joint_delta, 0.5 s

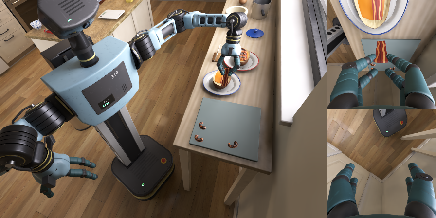R joints 123 90 -88 139 118 -113 -6, 275 -298 268, 0 0 -100, 48 88 0, 112, tips 19 -66 131, 19 66 131, -19 66 131, -19 -66 131. L joints 110 101 -99 101 -72 92 24, 380 460 185, 14 -34 -93, 94 35 1, 20, tips 19 18 131, 19 -18 131, -19 -16 130, -19 16 131. Torso joints 714. Base. Camera 647 -202 788, -48 40 -78, 75 65 -12

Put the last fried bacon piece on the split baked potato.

R499500499500498501499500t500500500i500500500m500500500r500500500 L500591496555486516469498t500500500i500501500m500500500r500500500 B500500500
